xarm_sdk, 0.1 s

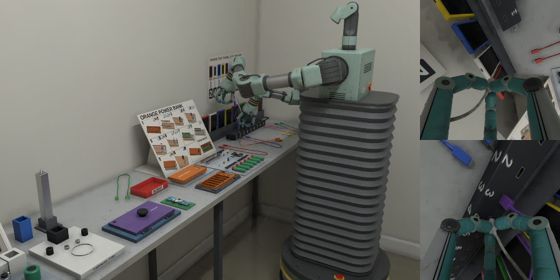R 645 -173 51, 40 0 -92, 92 0 40, 9, tips 0 -5 133, 14 8 133, -14 8 133. L 670 39 223, 41 -2 -91, -91 0 -41, 7, tips 0 8 131, 12 -6 133, -12 -5 133. Base. Camera -462 1926 679, 52 -81 -29, -84 -54 0
right.set_servo_cartesian([644.6, -173.3, 51.0, 156.6, -0.2, 89.8])
right.set_gripper_position(56)
right.move_thumb(0.0, -5.5, 132.8)
right.move_index(14.3, 8.0, 132.7)
right.move_middle(-14.2, 7.8, 132.6)
left.set_servo_cartesian([669.8, 38.7, 222.8, -155.8, -1.2, -90.6])
left.set_gripper_position(42)
left.move_thumb(0.0, 8.5, 131.5)
left.move_index(11.9, -5.9, 132.8)
left.move_middle(-11.5, -5.5, 132.9)
base.move(0.0, 0.0, 0.0)

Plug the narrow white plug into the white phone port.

right.set_servo_cartesian([643.1, -173.0, 44.4, 157.0, 0.0, 89.9])
right.set_gripper_position(39)
right.move_thumb(0.0, 11.4, 117.5)
right.move_index(-9.7, -5.7, 111.2)
right.move_middle(9.8, -5.8, 111.0)
left.set_servo_cartesian([670.3, 38.5, 222.5, -155.8, -1.2, -90.6])
left.set_gripper_position(45)
left.move_thumb(0.0, -6.6, 118.4)
left.move_index(-12.0, 6.9, 110.5)
left.move_middle(13.5, 7.3, 109.6)
